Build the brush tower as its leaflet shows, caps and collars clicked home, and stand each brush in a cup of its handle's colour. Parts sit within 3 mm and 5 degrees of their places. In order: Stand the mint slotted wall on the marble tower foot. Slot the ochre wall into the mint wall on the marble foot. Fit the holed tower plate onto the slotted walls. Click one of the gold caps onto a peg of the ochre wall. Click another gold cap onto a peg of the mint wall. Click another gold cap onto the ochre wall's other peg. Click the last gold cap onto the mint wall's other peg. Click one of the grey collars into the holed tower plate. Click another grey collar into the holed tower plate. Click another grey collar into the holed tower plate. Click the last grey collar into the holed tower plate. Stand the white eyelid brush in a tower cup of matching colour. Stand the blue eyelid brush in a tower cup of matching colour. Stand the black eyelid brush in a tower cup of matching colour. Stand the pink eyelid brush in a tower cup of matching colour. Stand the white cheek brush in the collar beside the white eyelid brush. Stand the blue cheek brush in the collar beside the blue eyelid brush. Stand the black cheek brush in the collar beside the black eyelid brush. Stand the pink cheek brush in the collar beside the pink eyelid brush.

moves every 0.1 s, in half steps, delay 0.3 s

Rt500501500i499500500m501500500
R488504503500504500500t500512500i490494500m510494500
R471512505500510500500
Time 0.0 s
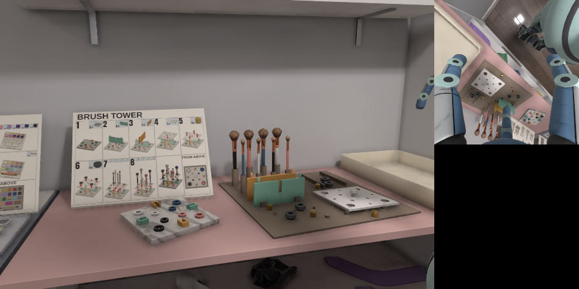C511 R633515424501600500412501452142t500418647i571541647m429541647e605407357

R449522509500518500500t500511499i491495499m509495499
R428528515500528500500t500507499i491495499m509495499
R422530517500534500500t500506500i490495500m510495500
R420532516500538502500t500505500i490494500m510494500
R424532515500538502500t500506500i489494500m511494500
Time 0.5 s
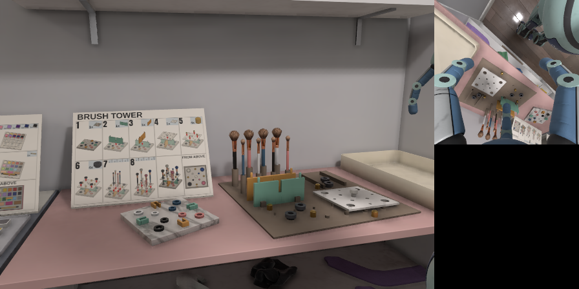C511 R625519426501600500408501461122t500431647i560534647m440534647e605407357

R430530513502538502500t500507500i490494500m510494500
R430528513502538502500t500508500i490494500m510494500
R435526512500538502500t500508500i490494500m510494500
R434526514500540502500t500508500i490494500m510494500
R436526514502538502500t500509500i490494500m510494500
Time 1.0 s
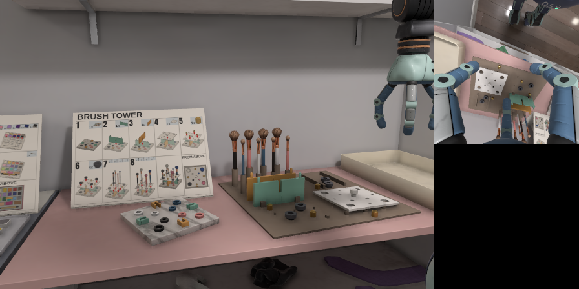C511 R604527430501600500400501496092t500441646i544526647m456526647e605408365

R437526512500538502500t500510500i490494500m510494500
R437526512500538502500t500512500i490494500m510494500
R434526514502538502500t500512500i496497500m504497500
R434526514502538502500t500512500i495497500m504497500
R432526514500538502500t500512500m503498500
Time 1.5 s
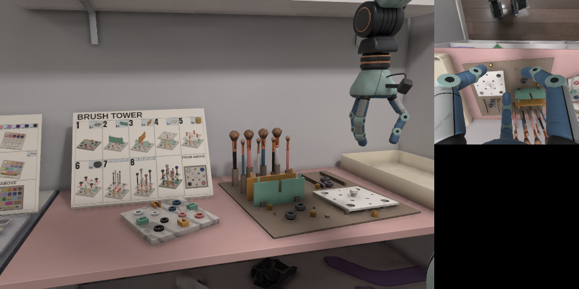C511 R588534434501600500404501528064t500453647i532518647m468518647e602410375

R432528514500538502500t500504499i491495498m509495498
R428530515500538502500t500515494i477487489m523487489
R424532515500536502500t500506498i493496497m507496497
R426530515500532502500t500514496i487493494m513493494
R434526514500528502500t500495504i513508506m487508506
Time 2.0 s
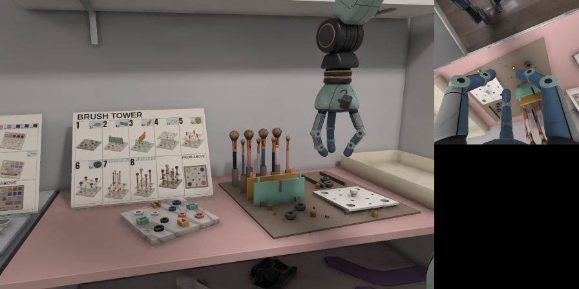C511 R568542438501600500423501564037t500470646i521512646m478512646e594414385

R449522509500520502500
R465514507502512502500
R482508504502506500500
R494502501500502500500
Rt500499500
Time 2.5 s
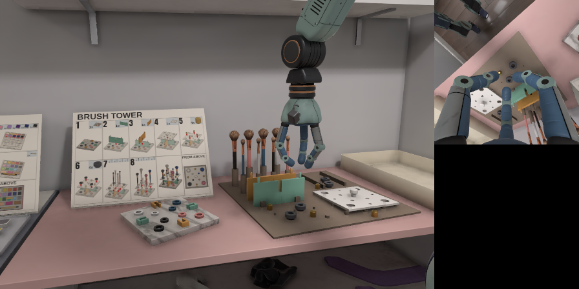C511 R551549442500600499442501581032t500475646i520512646m480512646e583421394

hold
hold
B502501495
B506503481
B512506463
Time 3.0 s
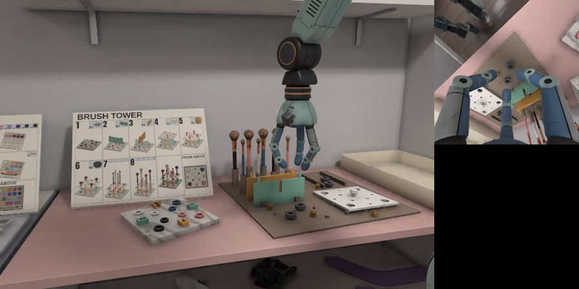C511 R549549442500600500443500582038t500473647i523514647m477514647e581422395

R496502502 B517508448
B521509440
B521510439
B519509444
B515507455
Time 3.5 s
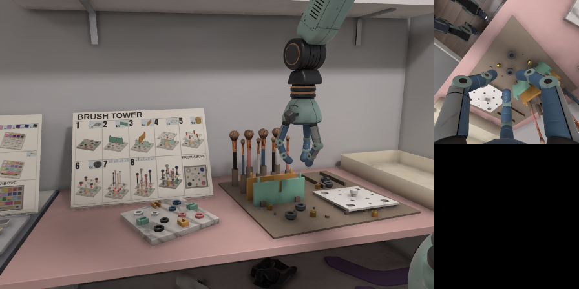C511 R554549450500600500452500588038t500472647i523514647m477514647e581422401

B510504470
B504502487
hold
hold
hold
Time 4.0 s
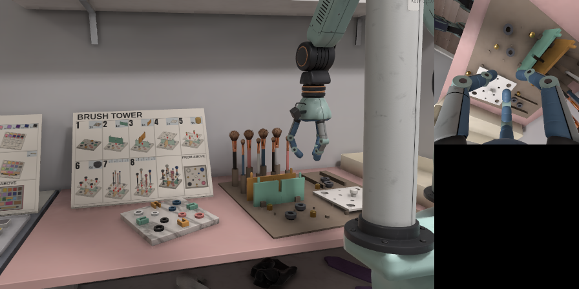C511 R565550466500600500470500595038t500472647i523514647m477514647e582422412

hold
hold
hold
hold
R485502509
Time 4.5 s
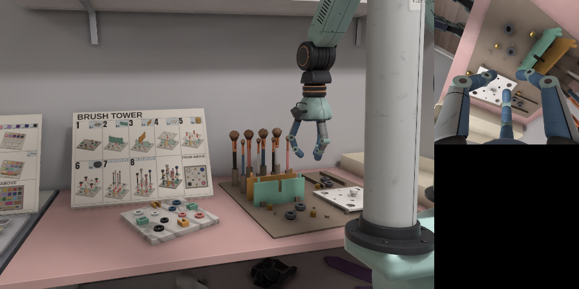C511 R565549466500600500470500595038t500472647i523514647m477514647e582422412

R466506519
R447512529
R436516536
R438518534
R449518529
R466516519
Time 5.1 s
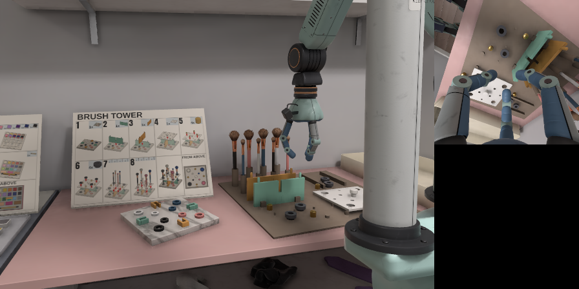C511 R558551469500600500470500595038t500472647i523514647m477514647e579425415

R481516510
hold
hold
R500500500
hold
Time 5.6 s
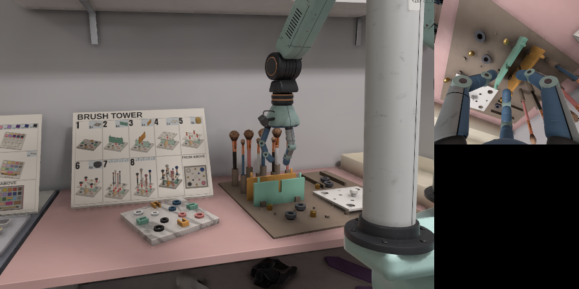C511 R547556476500600500470501595038t500472647i523514647m477514647e572432421

hold
hold
R500514500
R500530502
R500548504502500500500
R500560504
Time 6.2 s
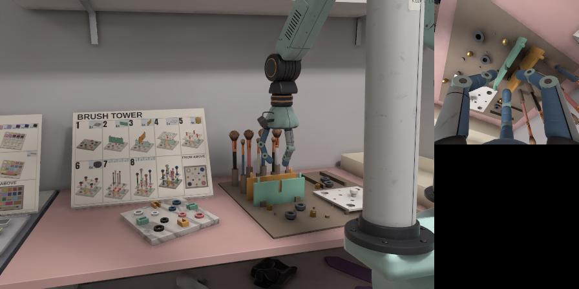C511 R546556476500600500470500595038t500472647i523514647m477514647e572432422

R500558502
R500550502502500500500t500506500i496497500m504497500
R500536502
R500522500t500506500i496497500m504497500
R500510500t500506500i495497500m505498500
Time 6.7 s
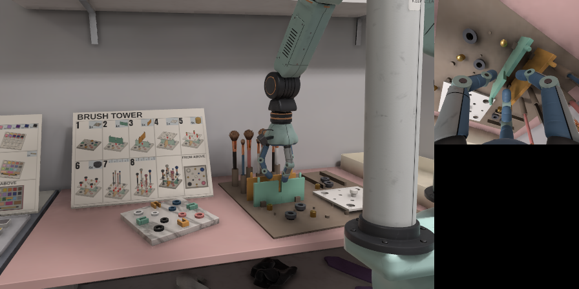C511 R546569477500600500470500595038t500472647i523514647m477514647e569439428

Rt500506500i495498500m505498500
Rt500506500i495498500m505498500
Rt500506500i495497500m505497500
Rt500506500i495497500m505497500
Rt500506500i495497500m505497500
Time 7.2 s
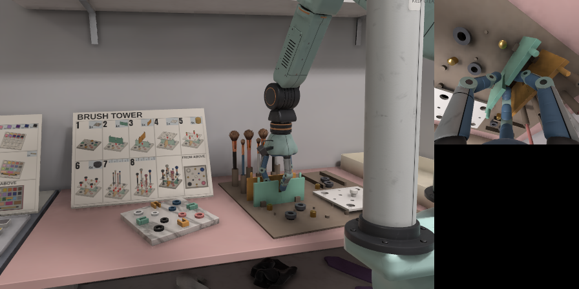C511 R546575477500600501470499595023t500482647i517510647m483510647e568442430

Rt500501500i499499500m505497500
Rt500500499m505496499
Rm506496499
Rm506496499
Rm506496499
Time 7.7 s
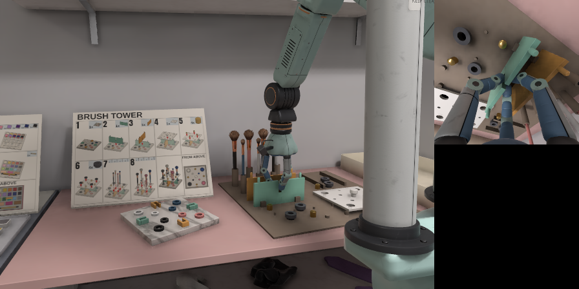C511 R546574477500600501470499595011t500488648i512508648m488508648e568442430

Rt500507497i492495496m507494495
Rt500517491i480489487m518488485
Rt500525484i471483477m527482474
Rt500527483i472483476m527482474
R500496500
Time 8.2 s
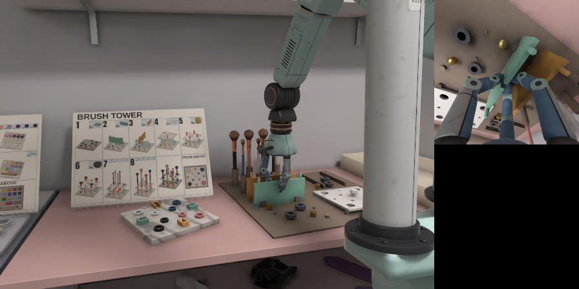C511 R546574477500600501470499595008t500486647i511507647m494506648e568442430

R500484500t500525484
R496470498500498500500
R481468492t500522486i476485480m524484478
R459472486500496500500t500519489i480488485m520486483
R434478478500492500500t500521487i478486482m523484480
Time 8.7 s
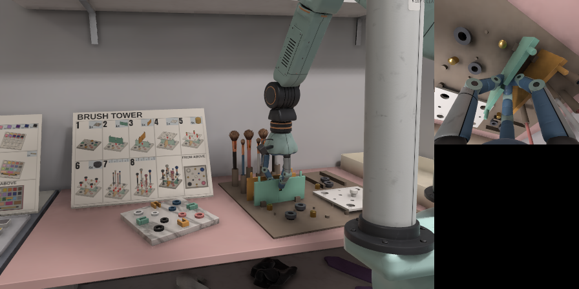C511 R546573477500600501470499595000t500489646i507505644m496504645e568441430

R416484472498490500500t500523485i475485479m525483477
R406486471498488500500t500525484i474484477m526482475
R403488469500488500500
R405490467500486500500
R405490467498486502500
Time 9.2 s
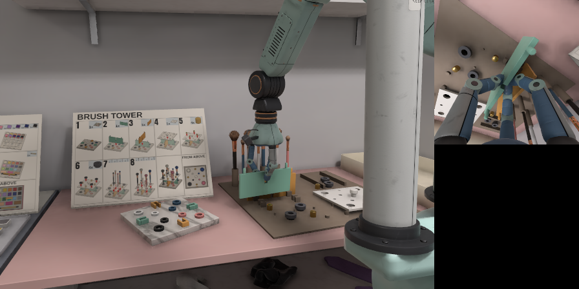C511 R533566473500600501464499593001t500489646i507505644m496505645e563438424

R403490469498486502500t500524484
R403492469500486502500
R403492467500486502500
R405492467500486500500
R407494469500488500500
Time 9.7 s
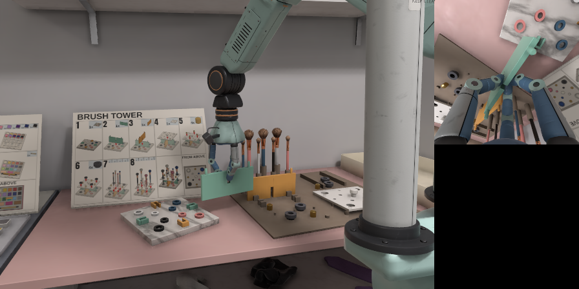C511 R506563464500600500453500588000t500489646i507505644m497504645e550442419

R412496471498488502500
R424498475498490502500
R440502480500494502500
R461506486
R479510492
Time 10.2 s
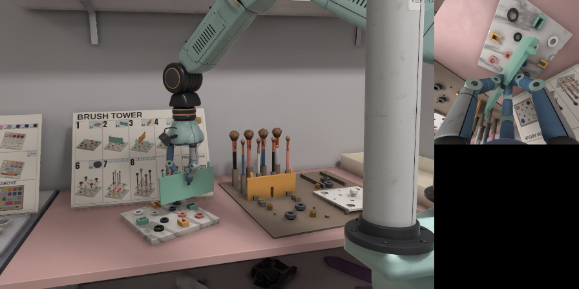C511 R480561456500600500442500582000t500489646i507505644m497504645e537450414

R490506497
hold
R500500500500498500500
hold
hold
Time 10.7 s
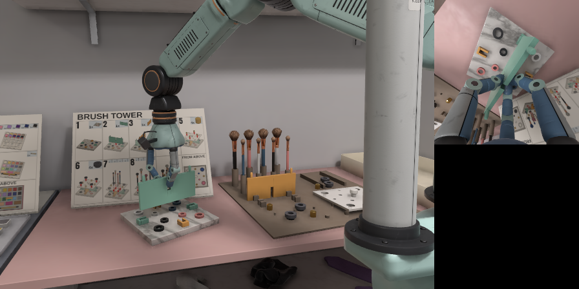C511 R470563452500600500440500580000t500489646i507505644m497504645e531455412

hold
hold
R498510504498502500500
R497522506496502500500
R497524508496502500500
R497518506496500500500
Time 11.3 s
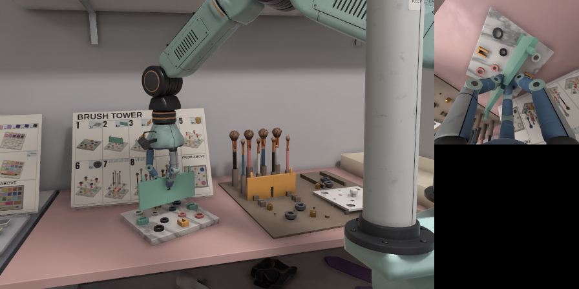C511 R470563453500600500439500580000t500489646i507505644m497504645e531455412

R500508502498500500500
R500502500
R500500500
hold
hold
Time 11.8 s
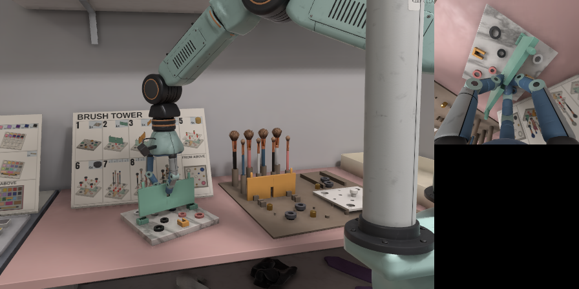C511 R469568454500600497440503580000t500489646i507505644m497504645e530460414

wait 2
R500500500500500498500
R500504502500502498500
R500508502
R500510500
R500510500
R500510500
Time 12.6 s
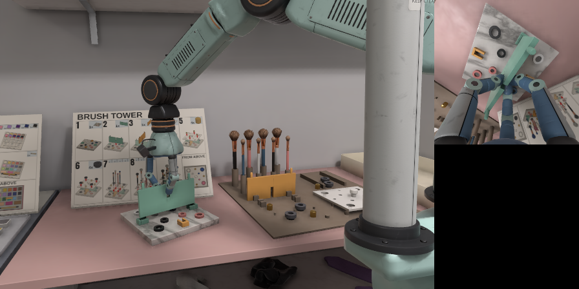C511 R469569454501600497441503581000t500489646i507505644m497504645e529461414

R500510500
R500512500
R500510500
hold
R500502500
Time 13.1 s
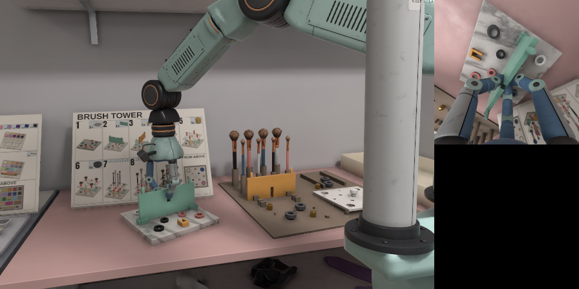C511 R469572454501600497441503581000t500489646i507505644m497504645e529463415

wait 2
R500500500t500523485i475485479m525483477
Rt500514491i485490488m514489487
Rt500498498i502500498m496500498
Rt500490501i512506502m485506502
Rt500489501
R500498500t500490501i510505503m487506503
Rt500496501m494503501
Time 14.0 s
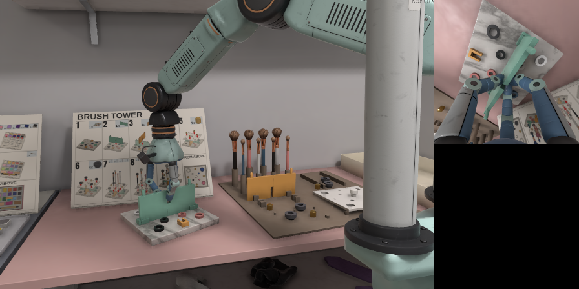C511 R469573454501600497441503581002t500488645i507505644m496505644e528463415

hold
R500490500t500502500
R500470500
R504452502t500497500i504502501m497502500
R514442505t500497500
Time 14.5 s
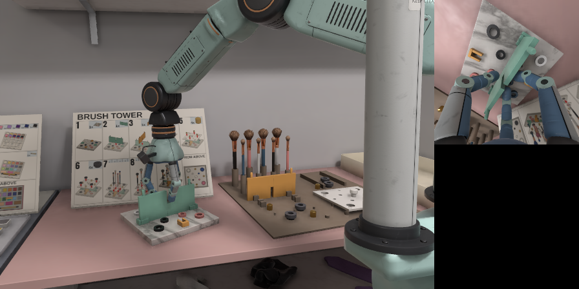C511 R469572454501600497441503581029t500477647i518511646m481511647e528463415

R535448515i503502500m498501500
R563460530500504500500
R585476540500508498500
R596488547500510498500
R598494548500512500500
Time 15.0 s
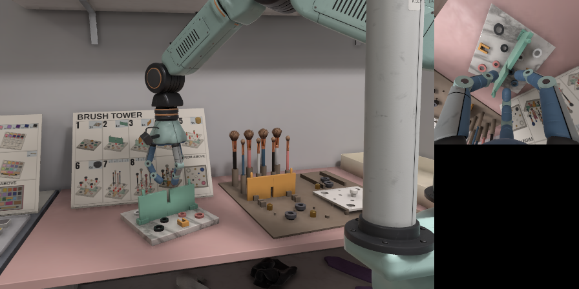C511 R473560456501600497441503581034t500475647i522512647m478513647e533455414

R598494548502512500500
R600494546502512498500
R602494548502514498500
R600496548502514500500
R600496548502514500500
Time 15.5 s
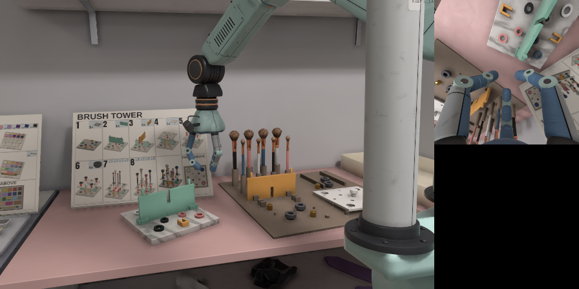C511 R498557468500600498449502586035t500475647i522513646m478513647e548444419

R598494548502514498500
R600494548502514498500
R598496546500512500500
R598498546500510500500
R586506542502508498500
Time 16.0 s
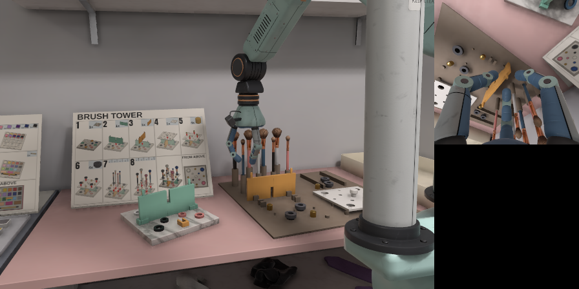C511 R527555481500600499461501592035t500475647i522513646m478513647e562439424

R569520533
R546528521
R521528510
R506520505
hold
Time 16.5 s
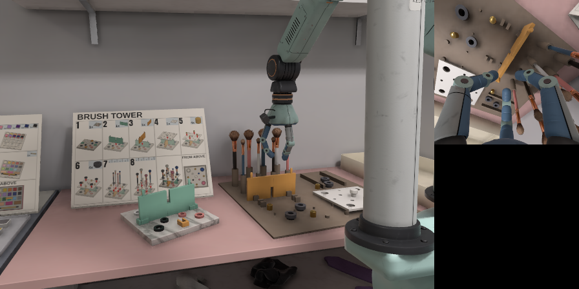C511 R551557492500600500469500595035t500475647i522513646m478513647e574439429

R500502498
hold
hold
hold
R500516500
